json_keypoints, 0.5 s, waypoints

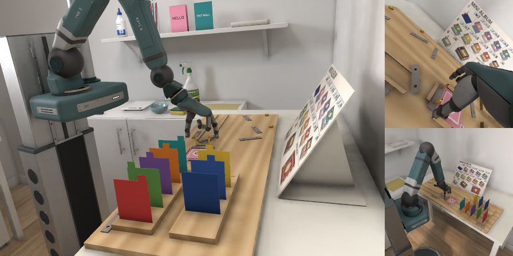R 473 170 69, -4 5 -100, 96 27 -2, 59, tips 13 -3 125, 15 98 125, 6 44 68. Base. Camera 992 -650 414, -53 79 -31, 84 53 -9
{"arm": {"points": [477.0, 164.4, 188.9, 434.6, 159.7, 69.9, 510.8, 180.9, 68.3], "thumb": [13.3, -3.0, 124.6], "index": [15.2, 97.8, 125.0], "middle": [6.0, 44.3, 67.6]}, "base": [0.0, 0.0, 0.000]}

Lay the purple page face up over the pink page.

{"arm": {"points": [482.4, 95.9, 250.0, 447.5, 78.1, 129.6, 525.8, 99.2, 131.0], "thumb": [14.5, -4.3, 124.8], "index": [15.2, 99.4, 125.7], "middle": [6.0, 43.8, 74.2]}}
